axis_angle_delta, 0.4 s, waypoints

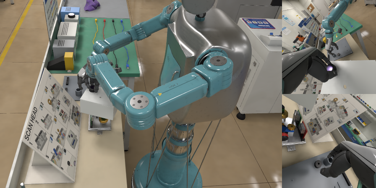R 496 -224 869, 0 0 -100, 89 45 0, 26, tips 15 18 125, 15 75 125, 6 44 74. L 462 -18 1023, 0 0 -100, -30 95 0, 24, tips 19 -27 124, 17 -68 125, -2 -64 124. Base. Camera 478 917 1775, -19 -74 -64, -98 17 9

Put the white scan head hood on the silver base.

right position: -0.1 0.0 0.1; gripper: 2.7; thumb: 0.0 0.0 0.0; index: 0.0 0.1 0.0; middle: 0.0 0.0 -0.1
left position: -3.5 -4.5 0.1; rotation: 0.00 0.01 -1.00 32.4; gripper: 1.1; thumb: -0.6 -4.6 -2.5; index: 0.3 2.9 -1.2; middle: 0.7 2.2 -1.2
base: 0.0 0.0 0.0
